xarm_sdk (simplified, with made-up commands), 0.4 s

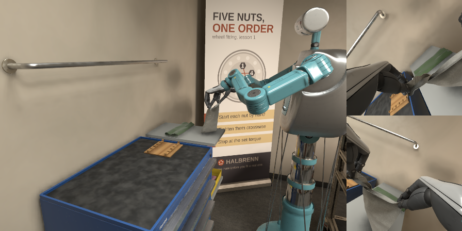R 514 -23 1161, 33 36 -87, 94 -3 35, 0, tips 14 44 125, 23 51 126, 7 52 127. L 529 161 1165, 19 8 -98, -98 -8 -20, 0, tips 16 -44 125, 22 -51 126, 4 -42 123. Base. Camera 181 1424 1439, 40 -88 -24, -91 -42 -1
right.set_servo_cartesian([514.0, -22.7, 1161.1, 158.1, -20.5, 96.4])
right.set_gripper_position(0)
right.move_thumb(14.3, 43.9, 125.0)
right.move_index(22.5, 51.1, 125.9)
right.move_middle(7.1, 52.0, 126.9)
left.set_servo_cartesian([529.1, 160.5, 1164.7, -168.7, 3.7, -84.6])
left.set_gripper_position(0)
left.move_thumb(15.8, -44.0, 125.3)
left.move_index(22.4, -51.4, 126.0)
left.move_middle(3.7, -42.0, 122.9)
base.move(0.0, 0.0, 0.0)

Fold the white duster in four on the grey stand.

right.set_servo_cartesian([524.1, -34.0, 1203.6, 164.1, -25.5, 96.8])
right.move_thumb(18.4, 73.4, 111.5)
right.move_index(18.4, 29.9, 115.5)
right.move_middle(4.8, 40.7, 120.6)
left.set_servo_cartesian([525.9, 161.7, 1206.3, -169.3, 11.8, -86.1])
left.move_thumb(18.4, -74.8, 111.2)
left.move_index(18.3, -29.2, 115.6)
left.move_middle(4.9, -38.0, 120.9)
